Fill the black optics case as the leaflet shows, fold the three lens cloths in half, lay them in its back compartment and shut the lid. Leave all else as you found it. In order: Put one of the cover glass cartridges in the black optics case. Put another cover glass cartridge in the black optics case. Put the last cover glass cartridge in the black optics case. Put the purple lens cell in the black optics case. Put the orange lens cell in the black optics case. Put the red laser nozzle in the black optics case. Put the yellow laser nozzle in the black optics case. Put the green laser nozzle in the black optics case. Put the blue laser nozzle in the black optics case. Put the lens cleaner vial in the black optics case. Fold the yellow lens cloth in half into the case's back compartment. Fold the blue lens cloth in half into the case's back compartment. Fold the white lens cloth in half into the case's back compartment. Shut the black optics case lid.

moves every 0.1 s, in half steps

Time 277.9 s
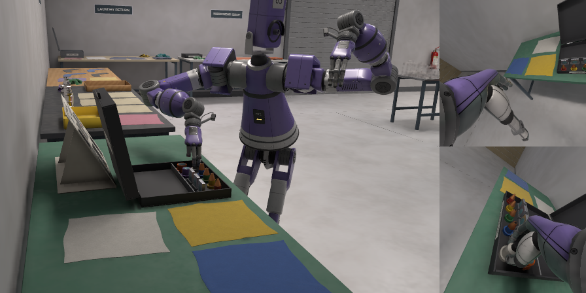C516 R478631650500600499504499400020t514529624i524564626m507564625r490543555e424578729 L596545616500600500540500591096t515512623i521394624m504394625r487393622e655547664

hold
R500500500
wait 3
Rt502509498i499494499m500497499
Rt500502500i500499500m500499500
Rt500499500i500501500m500501500
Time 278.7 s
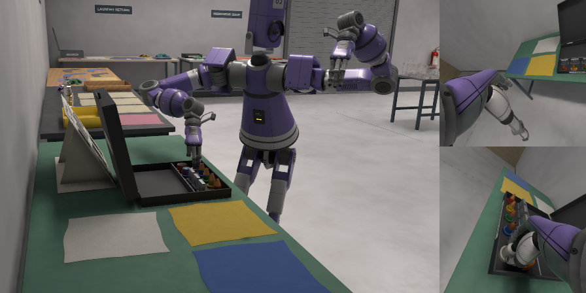C516 R478631650500600500504500400022t514527625i524564626m507565625r490543555e424578728 L596545616500600500540500591096t515512623i521394624m504394625r487393622e655547664

Rt500499500i500501500m500502500
Rt500498500i500502500m500502500
Rt500498500i500503500m500503500
Rt500494500i499507500m500505500r500499503
Rt501496500i500505500r500498506
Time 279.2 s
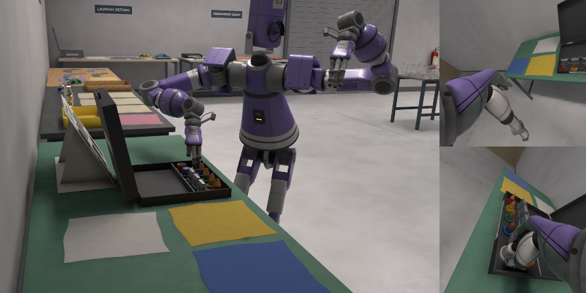C516 R478631650500600500504500400032t514523625i524570626m507570625r490542557e424578728 L596545616500600500540500591096t515512623i521394624m504394625r487393622e655547664

Rr500498508
Rr500498506
Ri500500499r500500505
Rr500500503
